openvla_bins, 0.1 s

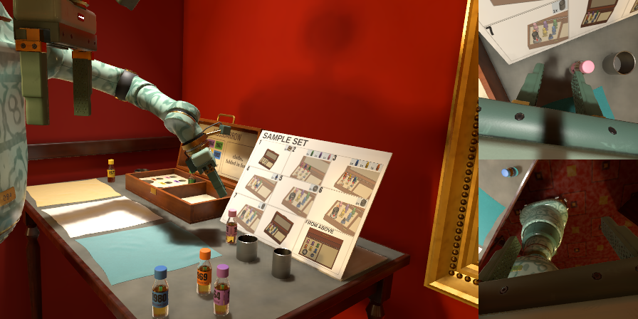R -211 -60 463, -5 98 19, 1 19 -98, 110. L -47 79 1010, 45 86 22, 10 20 -98, 39. Base. Camera 1200, 5 -98 -19

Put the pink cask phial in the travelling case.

128 128 128 128 128 128 255 132 131 119 128 134 130 90 128 128 128
